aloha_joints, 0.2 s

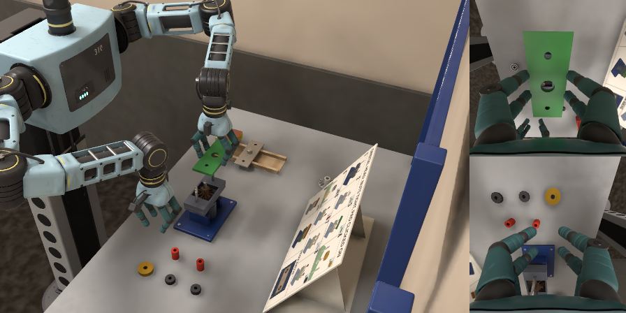R joints 92 53 -104 117 -95 78 65, 415 -182 135, 1 0 -100, -100 0 -1, 31, tips 19 -24 131, 19 24 131, -19 24 131, -19 -24 131. L joints 100 22 -100 94 -81 82 70, 464 37 206, 0 -1 -100, 100 -1 0, 52, tips 19 34 131, 19 -34 131, -19 -34 131, -19 34 131. Torso joints 778. Base. Camera 942 -877 1035, -32 71 -63, 90 43 1
[1.749, 0.392, -1.753, 1.637, -1.413, 1.438, 1.215, 0.47, 0.019, 0.034, 0.131, 0.019, -0.034, 0.131, -0.019, -0.034, 0.131, -0.019, 0.034, 0.131, 1.610, 0.918, -1.817, 2.047, -1.661, 1.367, 1.141, 0.28, 0.019, -0.024, 0.131, 0.019, 0.024, 0.131, -0.019, 0.024, 0.131, -0.019, -0.024, 0.131, 0.778, 0.000, 0.000, 0.000]

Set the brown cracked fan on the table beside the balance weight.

[1.753, 0.569, -1.768, 1.667, -1.425, 1.454, 1.070, 0.33, 0.019, 0.017, 0.127, 0.019, -0.006, 0.122, -0.019, -0.006, 0.123, -0.019, 0.004, 0.122, 1.667, 0.738, -1.730, 1.967, -1.548, 1.455, 1.225, 0.29, 0.019, -0.024, 0.131, 0.019, 0.024, 0.131, -0.019, 0.025, 0.131, -0.019, -0.024, 0.131, 0.778, 0.000, 0.000, 0.000]
